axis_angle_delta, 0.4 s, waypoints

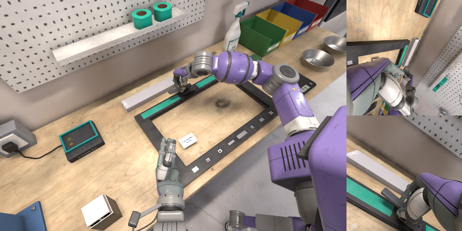R 509 -547 87, 3 4 -100, 70 -71 0, 12, tips 16 31 124, 22 59 125, 4 58 125, -12 57 122. L 487 -177 251, -1 -89 45, -30 43 85, 96, tips 15 9 124, 21 -103 125, 4 -103 125, -12 -103 122. Camera 427 33 692, 12 -56 -82, -99 -17 -2

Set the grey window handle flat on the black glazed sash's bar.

right position: 0.0 -0.1 -0.1; rotation: -0.04 -0.22 -0.97 0.4; gripper: 0.0; thumb: -0.1 2.4 -0.9; index: -0.2 -1.3 -0.5; middle: 0.0 -0.6 -0.3; ring: 0.0 -0.4 -0.1
left position: 0.0 0.0 0.0; gripper: 9.6; thumb: 0.0 0.0 0.0; index: 0.0 0.0 0.0; middle: 0.0 0.0 0.1; ring: 0.0 0.0 0.0
